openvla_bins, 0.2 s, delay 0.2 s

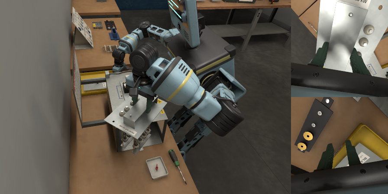R -203 -146 1500, -6 75 66, -44 58 -69, 28. L -14 35 716, -5 75 66, -85 -38 37, 48. Base. Camera 1715, 6 -75 -66

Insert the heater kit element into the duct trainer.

150 130 128 132 89 95 55 127 103 159 125 154 151 87 128 128 128
